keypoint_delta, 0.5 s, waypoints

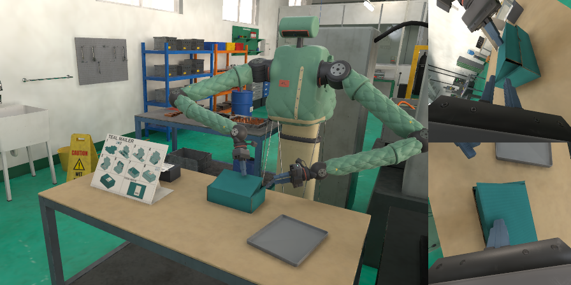R 160 608 1502, 12 88 -46, -50 -34 -80, 0. L 311 610 1433, -97 24 0, 23 94 26, 20. Base. Camera 745, 1 29 96, 100 -2 0

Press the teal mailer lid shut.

R504534506503501505499498497 L498501499500500500500500500 B500500501
